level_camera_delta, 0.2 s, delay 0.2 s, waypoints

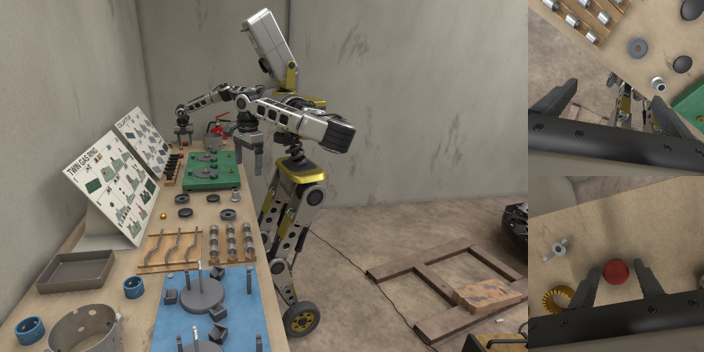R -478 552 1781, -3 98 20, 99 0 15, 53. L -49 366 930, 0 100 0, -57 0 82, 110. Base. Camera 571, 0 40 92, 100 -1 0

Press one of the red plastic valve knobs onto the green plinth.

R500501500500499500447 L500499500 B500500500
